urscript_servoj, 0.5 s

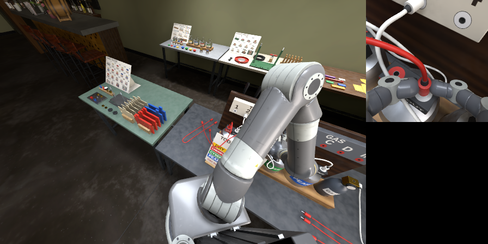R joints 40 37 -48 135 81 88 -92, 315 -437 1004, 78 -24 -57, -24 -97 9, 12, tips 0 -22 157, 30 122 160, 0 13 159, -30 118 162. Torso joints 804. Base. Camera 15 141 1669, 62 -12 -77, -19 -98 0
servoj([0.7027, 0.6425, -0.8404, 2.3539, 1.4129, 1.5306, -1.6139])
rq_move(236)
set_thumb([0.000, -0.022, 0.157])
set_index([0.030, 0.122, 0.160])
set_middle([0.000, 0.013, 0.159])
set_ring([-0.030, 0.118, 0.162])
set_torso([0.804])
set_base([0.000, 0.000, 0.0000])

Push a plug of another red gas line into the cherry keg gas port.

servoj([0.6906, 0.6217, -0.8546, 2.3557, 1.4025, 1.5190, -1.5931])
rq_move(255)
set_thumb([0.000, -0.007, 0.150])
set_index([0.030, 0.109, 0.169])
set_middle([0.000, -0.008, 0.146])
set_ring([-0.030, 0.107, 0.170])
set_base([0.000, 0.000, 0.0001])
